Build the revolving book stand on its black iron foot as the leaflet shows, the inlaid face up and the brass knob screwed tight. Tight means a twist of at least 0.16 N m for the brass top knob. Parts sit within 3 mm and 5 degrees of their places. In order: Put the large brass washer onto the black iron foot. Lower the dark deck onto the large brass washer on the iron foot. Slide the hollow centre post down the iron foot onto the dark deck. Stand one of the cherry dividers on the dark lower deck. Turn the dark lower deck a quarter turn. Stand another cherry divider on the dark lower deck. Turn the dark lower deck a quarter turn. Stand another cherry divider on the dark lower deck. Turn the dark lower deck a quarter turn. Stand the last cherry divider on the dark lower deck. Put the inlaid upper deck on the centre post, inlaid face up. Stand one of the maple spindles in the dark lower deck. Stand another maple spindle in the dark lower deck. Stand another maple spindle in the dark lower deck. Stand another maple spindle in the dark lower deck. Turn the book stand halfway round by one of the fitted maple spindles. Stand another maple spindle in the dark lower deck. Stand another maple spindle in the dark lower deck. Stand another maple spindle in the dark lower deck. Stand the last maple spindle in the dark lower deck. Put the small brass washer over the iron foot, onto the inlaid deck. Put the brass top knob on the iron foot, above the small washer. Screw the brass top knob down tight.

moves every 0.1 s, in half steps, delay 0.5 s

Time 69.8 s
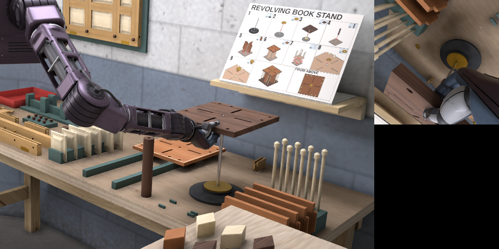C516 R529615641557471577517596523011t515524605i517547603m506548604r490547602l477552591e446583567

hold
R498492504
R500488504
R500486506
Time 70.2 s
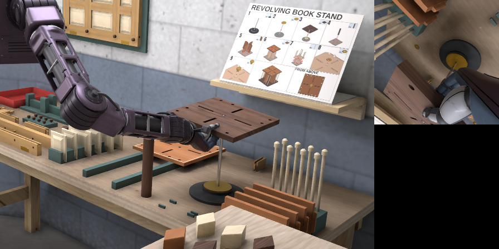C516 R529616641557470577517596524011t516524605i517547603m505548603r490545602l477552591e445585569

hold
hold
R500494506
R500496506
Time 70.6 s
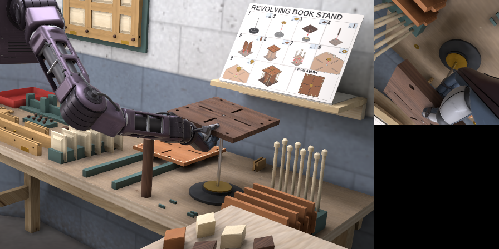C516 R529616641557471577517596524011t516524605i517547603m505548603r490545602l477552591e445585568

R501498508
R499498508
hold
Rt502528489m499487493
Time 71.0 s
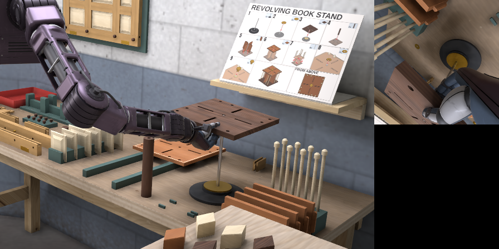C516 R529615641557471577517596523011t516524605i517547603m505548603r490546602l477552591e446584568

hold
hold
R500490504
R502484502
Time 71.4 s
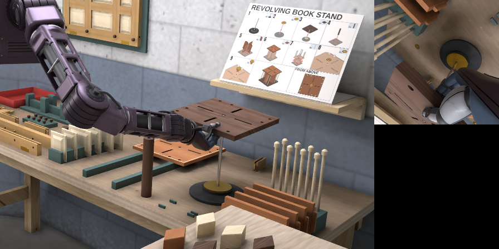C516 R529616641557471577517596523011t516524605i517547603m505548603r490546602l477552591e446584568

R502484498m497486492
R498488496
R492492499
R490494503
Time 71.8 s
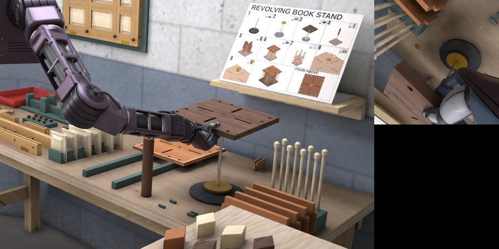C516 R529615641557471577517596524011t516524605i517547603m507548603r490546602l477552591e446584568

R490496507
R493496511t504529488i500488494m497485491
R497496512
R501494512
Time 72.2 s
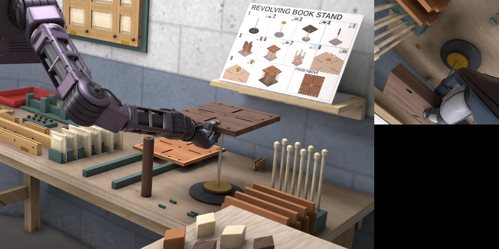C516 R529614640557472577517596523011t515524605i517547603m508548603r490548602l477552591e446582566

R504494506t504528489m501487494
R504494504
R502494502
R498494500
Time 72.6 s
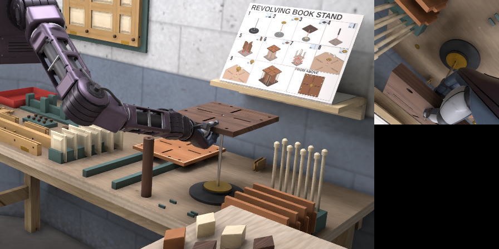C516 R528614641557471577517596523011t515524605i518548603m503548603r490547602l477552591e447582566

R496494498
R494496500
R492496503
R492496507
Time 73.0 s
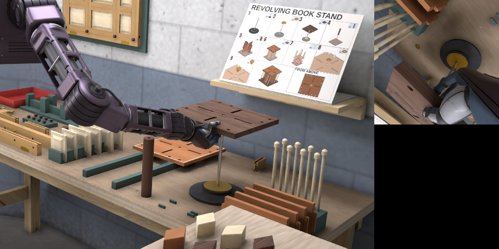C516 R529614641557472577517596523011t516524605i519548603m501548603r490546602l477552591e447583567

R495494508
R497494510t501528489m503488493
R499494508
R500496506
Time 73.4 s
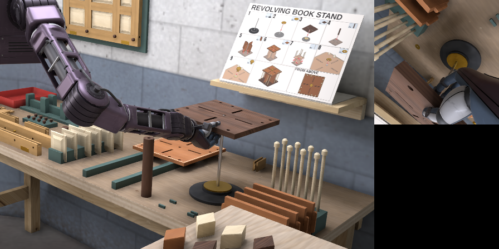C516 R529615640557471577517596523011t516524605i519548603m501548603r490546602l477552591e446583567

R502496504m500487492r500495498
R502496502
R500496500
hold
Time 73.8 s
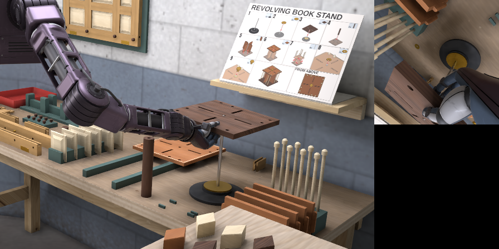C516 R528615641557471577517596523011t516524605i519548603m504548603r490547602l477552591e446582567

R494496500
R494496502
R494496504
R496496506
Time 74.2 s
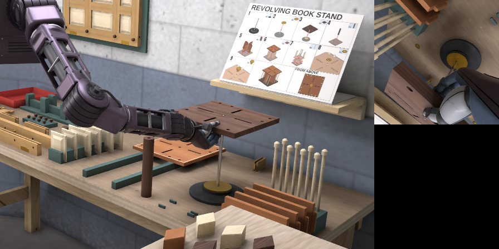C516 R529615641557471577517596523011t516524605i519548603m504548603r489547602l477552591e446583567

R498498506
R498500506
R498502504
R498502504
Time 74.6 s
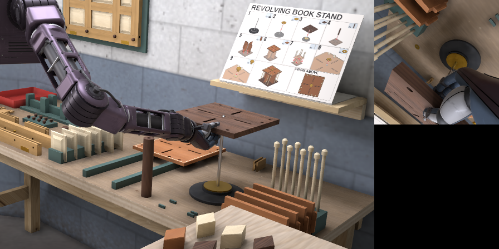C516 R529615640557472577517596523011t515524605i519548603m504549603r489547602l477552591e446583567

R498500504
hold
R496496504
hold
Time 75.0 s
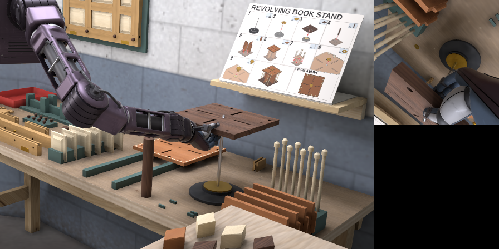C516 R529616641557472577517596523011t515524605i519548603m504549603r489547602l477552591e446584568

hold
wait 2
R498494502
hold
hold
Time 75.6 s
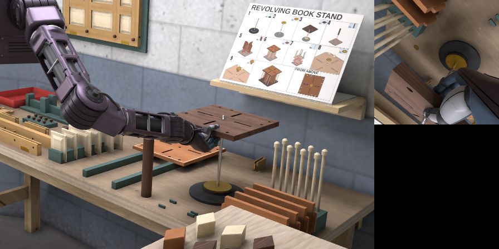C516 R529617641557472577517596523011t515524605i519548603m504549603r489547602l477552591e445585568

Rt503528489i498486494m500486493r501494497
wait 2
R496506502
R496520502
R496534502t502528489i497485493r501496498
R498542504
R498558504
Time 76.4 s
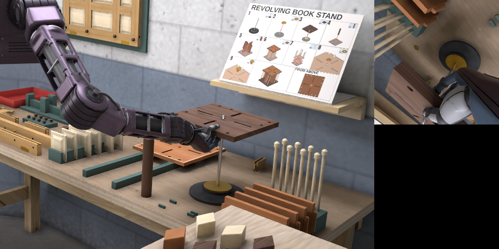C516 R529617641557472577517596523011t516524605i519548603m500548603r489547601l477552591e445585568

R498576502t501528489i502487495r501497499
R496588502
R496590502500502502500
R496580502494502506500
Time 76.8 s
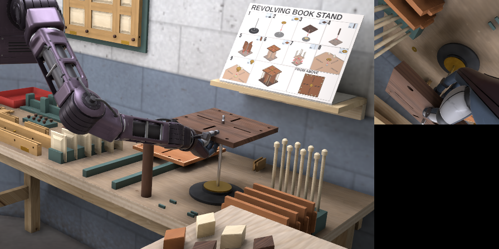C516 R529623640557471577517596523011t516525605i515548603m500548603r490546601l477552591e443591573

R496570502489502511500i501486493m504486492
R498556502481500517500
R498542502476500524500
R498530502472500526500
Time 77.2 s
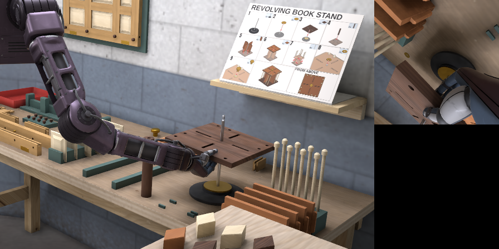C516 R529640640557472577517596523011t515525605i516548603m501548603r490547601l477552591e440601586

R498528502470500526500t500528489i499486493
R498528504470500524500
R498530502472500524500
R498528502475500522500
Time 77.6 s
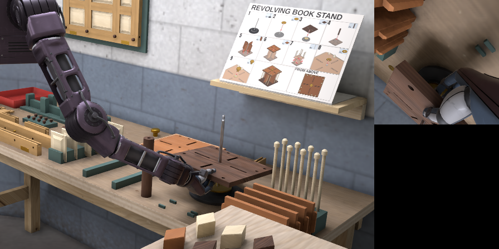C516 R529653641559488580506599510010t516525605i518547603m500547603r490546601l477552591e445600590

R498526502477500520500i497485492m503487492
R498524502479498517500
R498522502483498515500
R498514502489500509500t499530488i492484491m499489494
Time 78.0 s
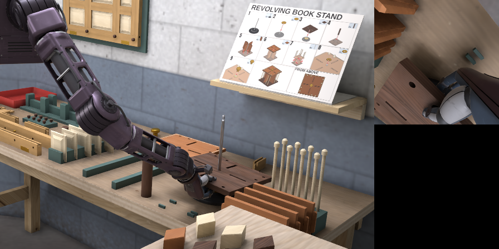C516 R529659641560513579491599491010t516524605i519547603m501547603r490546601l477552591e453593587

hold
R498500502496500502500
Ri496484492m499488493
hold
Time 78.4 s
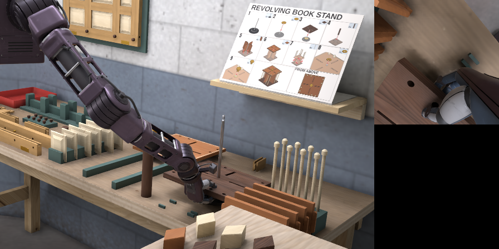C516 R529665641557529577480596479011t517523605i525546603m506547603r490548602l477552591e458590591

R498500502494500502500t500515496i499492497m501493497r500497499
R498500504t501500500i503499500m503499500r501500500
Rt501498500i503502500m503502500r500502500l500502500
Rt501496500i502504500m501504500r500504500l500503500
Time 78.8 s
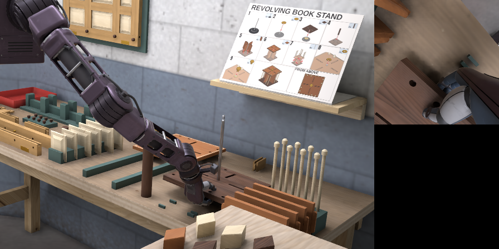C516 R529666640557531576479595477011t515524605i519548603m503547604r490548602l477552591e458590592

Rt500493499i501510500m501508499r500512500l499507500
Rt499494499i499512501m500510500r500511500l499507500
Rt498498499m499511500l499508500
Rt498501500i498502501m499506501r499502500l500507500
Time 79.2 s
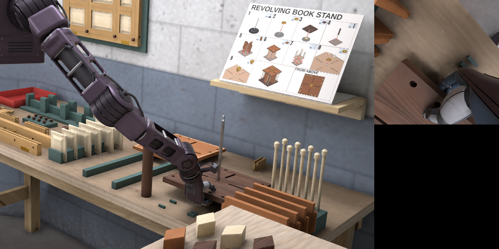C516 R529666640557533575478594475015t515522605i520549604m504549604r491550602l477553591e459589592

Ri499499501m499501501l501505500
Ri499499501l501500500
Rl500497500
hold
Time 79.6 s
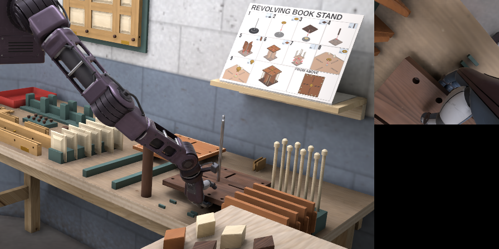C516 R529666641557534575478594475032t514516604i519561604m504560604r490561602l476562592e459589593

hold
Rl500499500
hold
R498502500
hold
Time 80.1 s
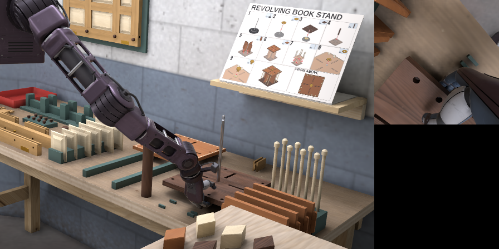C516 R529666641557534575478594475031t513517604i518561606m503561605r489561602l477563592e459589593

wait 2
R485498485
R472498470
R463498456500498500500
R461492455
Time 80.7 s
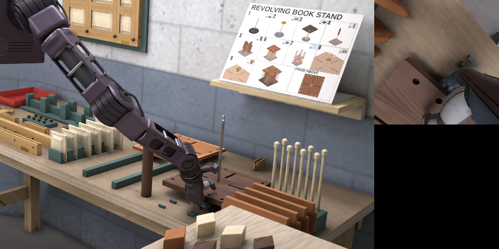C516 R529666640557534575478594475031t513517604i518561606m503561605r489561602l477563592e459590593

R461470455
R459454453
R470442466
R477450480
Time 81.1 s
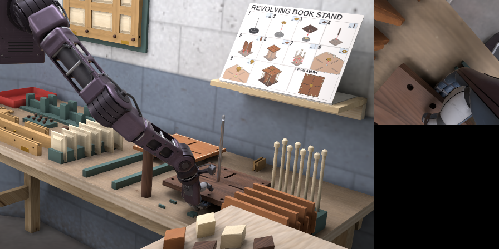C516 R525666636556534575478594474030t513517604i518561606m503560605r489561602l477563592e457588586

R487468493
hold
hold
hold
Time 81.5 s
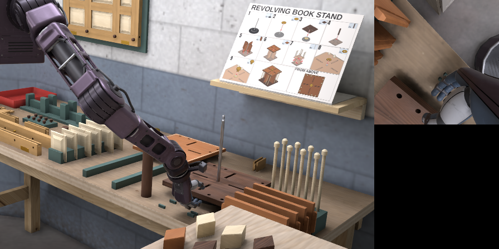C516 R518659627556534575478594474030t513517604i518561606m503561605r489561602l477563592e454581572

hold
hold
Ri500502500
Rt500494501i500509501m500505501r500495498l500499500
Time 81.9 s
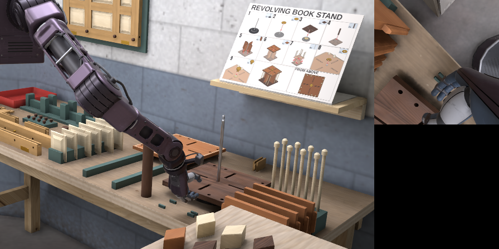C516 R517655626556534576478594474030t513517604i518561606m503561605r489561602l477563592e454578569

Rt500484501i501516501m501514501r501483488l502487497
Rt500477500i502523500m502523501r502475472l505473483
Rt500478498i502520498m502523499r502478461l505472468
Rm501516499r501490467l502484466
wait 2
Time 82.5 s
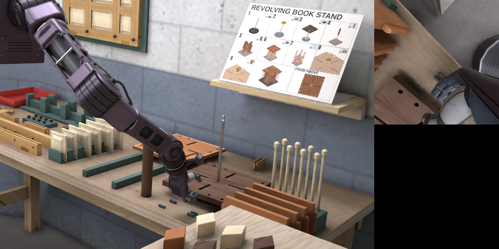C516 R517655626556534576478594475037t513515605i518566606m503563606r489558601l477562592e454578569

hold
R493492511510506505500r500500499l501500498
R487484519521512511500
R484478525529516514500
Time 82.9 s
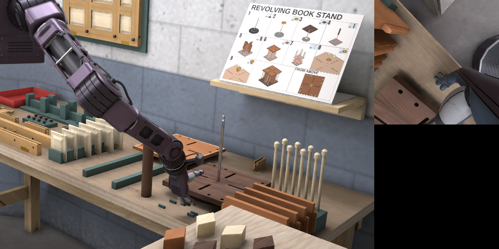C516 R517655626556534576478594475080t513491604i520588605m505588606r491533560l482532557e454578569

R484474527531518516500l500500498
R484470529533520516500
R486470529533522518500t500505501i500495500m500494499
R488468529531524518500t500511501i500488500m500488499
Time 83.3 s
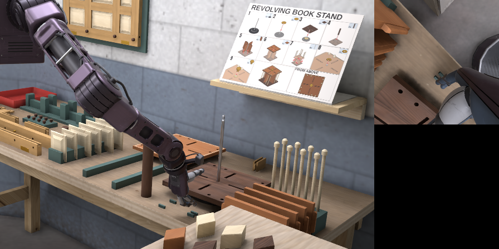C516 R516654627557532576475595479080t513490603i520588605m505590606r491533556l482532552e453577568

R488466531531524518500t500513501i500489500m500489500
R490464529529524518500t500511500m500489500
R490466527527524518500t500504500m500495500
R492466527525526518500m500499500
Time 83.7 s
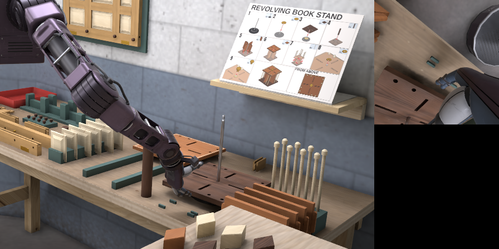C516 R514649632564522574464593503080t513490603i520588605m505590606r491533556l482533550e451578566

R494468526525526518500t500508500i500495500m500497500r500500499l500500499
R496470522521524519500t500501500i500499500m500499500l501500500
R495476520517520517500t500510500i500495500m500494500l500500499
R495476520513518515500t500498500i500501500m500499500l501500500e542450505
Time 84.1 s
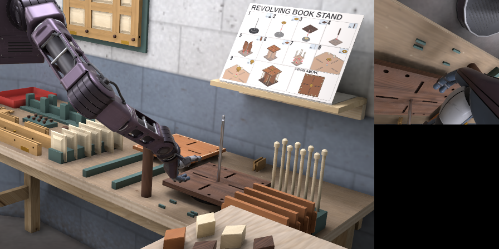C516 R512643637573517566455585528059t513504605i520575605m505575605r491533556l482533550e450577565

R495478518513520515500i500501500r500500501e553438514
R499476512513522517500i500501500m500502500e545442513
R497480512513522519500
R495478514514524523500
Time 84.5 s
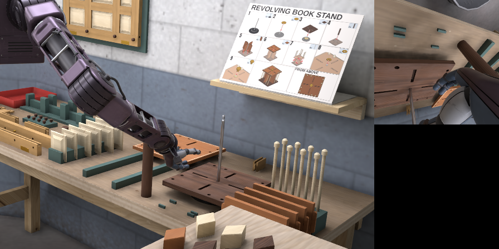C516 R512637641582517555452573549053t513508605i520573605m505573605r491533555l482533550e452573564

R495478516512528525500
R495478516512530527500
R493482517510530527500
R491484517510528529500
